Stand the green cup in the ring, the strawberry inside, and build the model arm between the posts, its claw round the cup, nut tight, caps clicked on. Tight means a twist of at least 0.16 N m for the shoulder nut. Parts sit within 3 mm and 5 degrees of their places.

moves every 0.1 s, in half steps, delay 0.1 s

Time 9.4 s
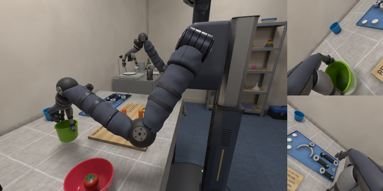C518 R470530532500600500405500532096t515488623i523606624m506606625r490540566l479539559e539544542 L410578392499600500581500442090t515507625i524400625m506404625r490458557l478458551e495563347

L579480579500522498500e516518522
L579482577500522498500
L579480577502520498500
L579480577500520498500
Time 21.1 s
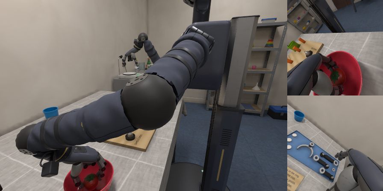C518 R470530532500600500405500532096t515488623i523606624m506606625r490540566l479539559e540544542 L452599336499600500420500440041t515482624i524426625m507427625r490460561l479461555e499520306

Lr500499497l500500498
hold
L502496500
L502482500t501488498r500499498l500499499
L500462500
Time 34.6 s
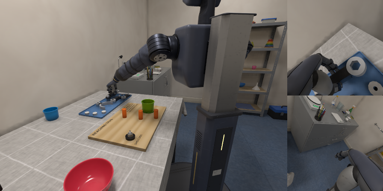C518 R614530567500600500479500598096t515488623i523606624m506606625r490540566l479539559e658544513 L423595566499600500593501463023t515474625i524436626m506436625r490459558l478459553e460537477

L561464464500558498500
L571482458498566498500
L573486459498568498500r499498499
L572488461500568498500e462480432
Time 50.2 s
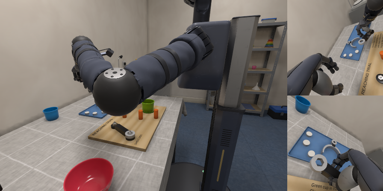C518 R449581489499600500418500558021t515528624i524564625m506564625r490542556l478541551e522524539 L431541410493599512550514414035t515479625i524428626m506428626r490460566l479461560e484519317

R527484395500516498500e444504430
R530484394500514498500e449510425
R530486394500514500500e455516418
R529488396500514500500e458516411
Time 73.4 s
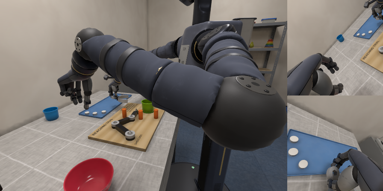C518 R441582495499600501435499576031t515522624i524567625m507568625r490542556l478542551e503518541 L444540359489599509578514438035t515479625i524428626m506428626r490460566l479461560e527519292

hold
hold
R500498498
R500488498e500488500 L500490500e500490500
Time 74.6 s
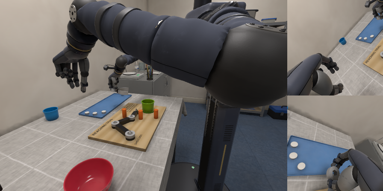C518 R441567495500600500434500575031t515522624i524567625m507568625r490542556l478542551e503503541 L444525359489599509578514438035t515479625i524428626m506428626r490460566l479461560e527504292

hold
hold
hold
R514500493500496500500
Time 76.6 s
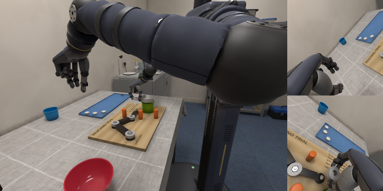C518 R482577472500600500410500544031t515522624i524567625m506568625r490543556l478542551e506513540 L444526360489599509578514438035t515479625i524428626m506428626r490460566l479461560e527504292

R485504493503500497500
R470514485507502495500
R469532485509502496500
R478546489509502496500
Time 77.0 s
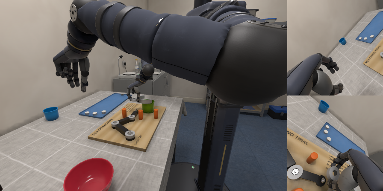C518 R478580470502600503411500545031t515522624i524567625m506568625r490543556l478542551e504514537 L444526360489599509578514438035t515479625i524428626m506428626r490460566l479461560e527504292

R498548500e493518484
R518542510e507512497 L502498500
R528534514
R526528512
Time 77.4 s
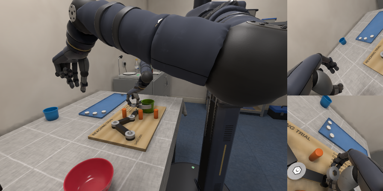C518 R479590471504600507411500546031t515522624i524567625m506568625r490543556l478542551e502519533 L444525359489599509578514438035t515479625i524428626m506428626r490460566l479461560e527504292

R517524508
R505520503
R502520500
R500520500
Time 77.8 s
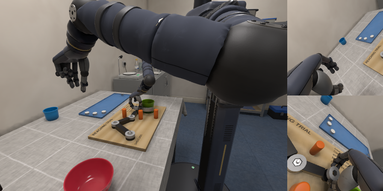C518 R481595472504600506411500546031t515522624i524567625m506568625r490543556l478542551e505521534 L444526359489599509578514438035t515479625i524428626m506428626r490460566l479461560e527503292

R500518500
R500516500
R500510500
hold
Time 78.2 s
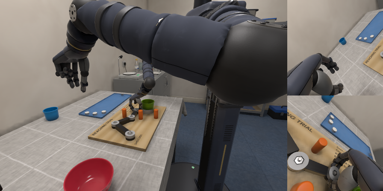C518 R482599472504600506411500546031t515522624i524567625m506568625r490543556l478542551e505523533 L444526359489599509578514438035t515479625i524428626m506428626r490460566l479461560e527503292

hold
R500502500t500515497i499494499m500492498
R500504500t500505499i500498500m500497499
Rt500499500i500501500m500501500
R500498500t500498500i500502500m500502500
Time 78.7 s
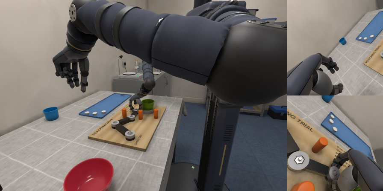C518 R481599472504600506411500546031t515522624i524568625m506569625r490543556l478542551e505523533 L444525359489599509578514438035t515479625i524428626m506428626r490460566l479461560e527503292

R502480500t500497500i500503500m500503500
R496462507t500496500i500504500m500504500e495478511
R480460535t500492500i500510500m500509500r500498503l501498502e507458534
R461468565t500495500r500497504l501497503e527444555
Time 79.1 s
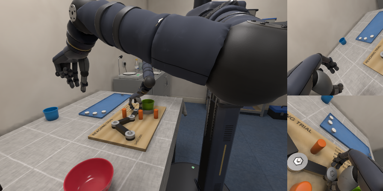C518 R481595472504600506411500546038t515518624i524571625m506572625r490543556l478542551e505521534 L444526359489599509578514438035t515479625i524428626m506428626r490460566l479461560e527504292

R450484587498498500500r500498506l500498505e545440563
R444496596498498502500e551444558
R441502600498498502500i499501500l500500502e549450548
R442502598498498502500r500500502l501500502e545456539
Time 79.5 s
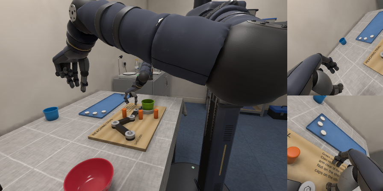C518 R471591490504600506411501545051t514513624i524580625m506580625r490540562l478539556e513509546 L444525360489599509578514438035t515479625i524428626m506428626r490460566l479461560e527504292

R443502598498498502500r500500502e540462531
R445502601498498502500r500500502l500500502e536468524
R448502603498498502500r500500502l500500502
R450502604
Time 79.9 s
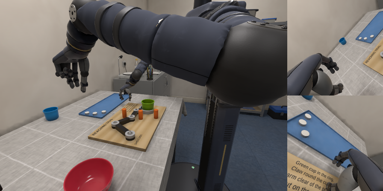C518 R459592511503600504410501543052t515513624i523580625m506580625r490540564l479539558e522501553 L444526359489599509578514439035t515479625i524428626m506428626r490460566l479461560e527504292

R455504603499498504500
R458502605497498503500
R464502607
R470502610500498502500
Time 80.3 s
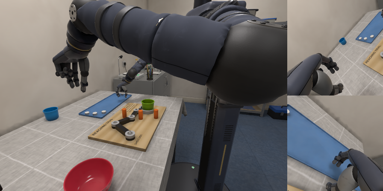C518 R449593534502600502409501542052t515513624i523580625m506580625r490540566l479539559e527497556 L444526359489599509578514438035t515479625i524428626m506428626r490460566l479461560e527503292

R477504612500498502500e502490502
R485506613498498502500e498490502
R488504610498498502500e492496498
R489504604e485498495
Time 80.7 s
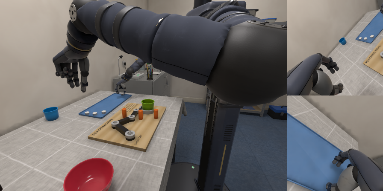C518 R443594558501600501408501540052t515513624i523580625m506580625r490540566l479539560e527495556 L444526359489599509578514438035t515479625i524428626m506428626r490460566l479461560e527504292

R492502582500498502500
R494500556
R497500530
hold
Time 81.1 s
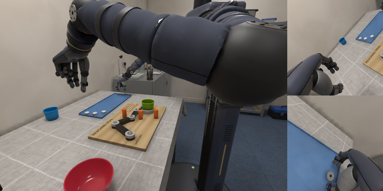C518 R442595576500600500408500539052t515513624i523580625m506580625r490540566l479539560e524495555 L444525360489599509578514438035t515479625i524428626m506428626r490460566l479461560e527504292

hold
hold
hold
hold
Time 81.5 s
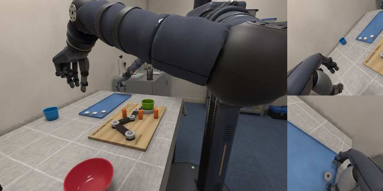C518 R442595577500600500408500539052t515513624i523580625m506580625r490540566l479539560e524495555 L444525359489599509578514438035t515479625i524428626m506428626r490460566l479461560e527504292

R502512500t500505500i500495500m501495500
R502526502500502500500
R503540505t500505500i500495500m500495500
R501544504t500504500i500495500m500495500
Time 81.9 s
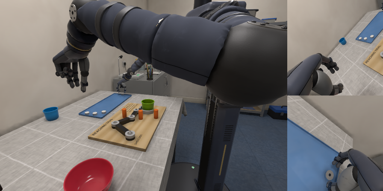C518 R442598577500600500408500540044t515517624i523576625m507575625r490540566l479539560e522497554 L444525359489599509578514438035t515479625i524428626m506428626r490460566l479461560e527504292

R502536502t500504500i500495500m500495500
R500522502t500504500i500495500m500495500
R500510502t500504500i500495500m500495500
Rt500504500i500495500m500495500
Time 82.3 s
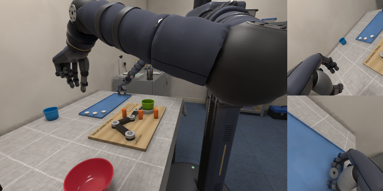C518 R442605578500600500408500540033t515522624i523570625m506569625r490540566l479539560e519501552 L444525359489599509578514438035t515479625i524428626m506428626r490460566l479461560e527504292

Rt500505500i500495500m500495500
Rt500505500i500495500m500495500
Rt500500499i500495500m500499500
Ri500495500
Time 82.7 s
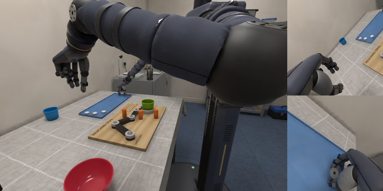C518 R442605578500600500408500540025t515525625i523564625m506565626r490540566l479539560e519502552 L444525359489599509578514438035t515479625i524428626m506428626r490460566l479461560e527504292

Rt500506499i500499500m500497499
Rt501514498i500497499m500494498r500500498l500501498
Rr500500497l501500497
Rt501513497i499495498m499493497l501500497
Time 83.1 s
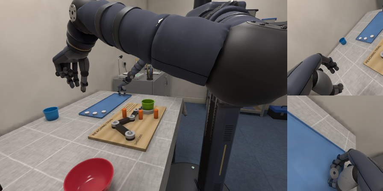C518 R442605578500600500408500540023t515526624i524563626m507565626r490540565l479539558e519502552 L444525359489599509578514438035t515479625i524428626m506428626r490460566l479461560e527504292

R500498500t501513497i499494498r500500497l501501497
R500482500r500500497l501500498
R501462494500496500500t501514497l500500498
R512454472500482500500r500500497l500500498
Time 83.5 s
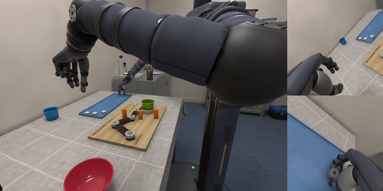C518 R442603578500600500408500540022t515526624i524563625m506564625r490540561l479540555e519501552 L444526360489599509578514438035t515479625i524428626m506428626r490460566l479461560e527504292

R524458448500466500500t501514496m500493497l500500498
R527472434500458500500t501515496i498493498m500492497r500501497l500501498
R528488430500456500500t502517495i498492497m500491497l500501498
R528496428498454500500
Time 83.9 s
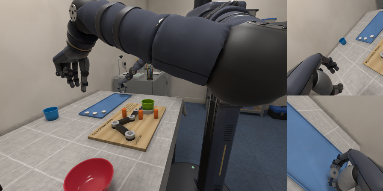C518 R446595567500600501401500516022t515527624i524563625m506564625r490541558l479540552e528494557 L444525359489599509578514438035t515479625i524428626m506428626r490460566l479461560e527504292

R530494421498448500500r499501499l500501499
R536490412500442500500t501517495
R540488404500436500500
R539488398498434500500r500501499
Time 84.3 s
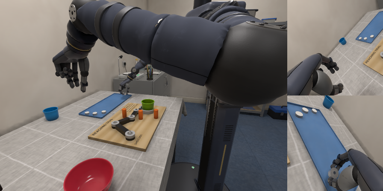C518 R453594550500600501403500476022t515527624i523563625m506564625r490542557l478541551e535493559 L444525360489599509578514438035t515479625i524428626m506428626r490460566l479461560e527504292

R539488396498434500500
R539490398498432500500
R539490398498432500500
R537490398498432500500
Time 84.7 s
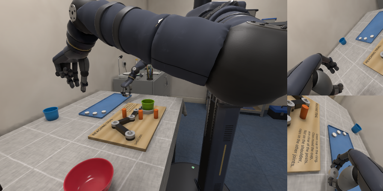C518 R461592528500600501426500432022t515527624i523563625m506564625r490542556l478541551e538494559 L444526359489599509578514438035t515479625i524428626m506428626r490460566l479461560e527504292

R535490397498434498500
R533490397498434498500
R529490398500434500500
R527490397500434500500
